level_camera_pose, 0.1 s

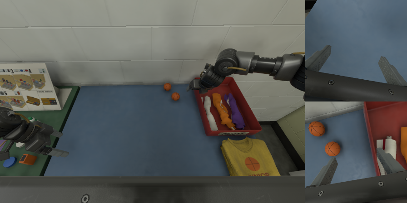R 256 556 487, -1 90 44, 100 0 3, 87. L -378 523 158, 31 95 1, -63 20 75, 105. Base. Head 0 54. Camera 1509, 0 81 58, 100 0 0
R564639372499590544600500503087 L405631290531595501437520575105 B500500500 E500500

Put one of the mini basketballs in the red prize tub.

R556641372498590544600500503089 L406631290
